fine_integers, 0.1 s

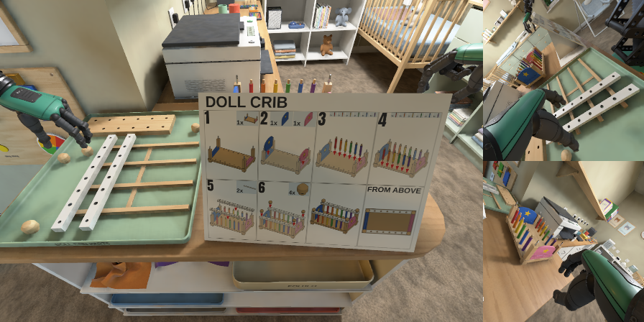R 697 -305 196, 20 21 -96, 67 69 29, 34, tips 15 22 124, 24 71 125, 6 71 125, -10 40 66, -21 39 60. L 488 527 124, 2 1 -100, -25 97 1, 75, tips 15 -2 126, 24 -92 126, 6 -93 126, -10 -40 66, -21 -39 60. Base. Head 11 34. Camera 170 18 457, 69 16 -71, 19 -98 -4
69654,-30496,19566,11290,27868,4180,3368,1486,2222,12425,2367,7086,12511,610,7096,12485,-971,4025,6570,-2138,3928,5963,48805,52746,12414,-3963,30983,184,7492,1495,-229,12632,2396,-9154,12574,622,-9288,12563,-1026,-3983,6581,-2103,-3872,5965,0,0,0,1992,5994

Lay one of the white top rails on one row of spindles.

69640,-30509,19596,11290,27867,4181,3355,1501,2227,12427,2365,7058,12511,607,7100,12482,-973,3960,6567,-2092,3906,5964,48814,52847,11272,-3977,30971,175,6400,1506,-317,12441,2396,-8154,12574,622,-8088,12563,-1040,-4054,6476,-2067,-3863,5974,1,2,1,1986,5991
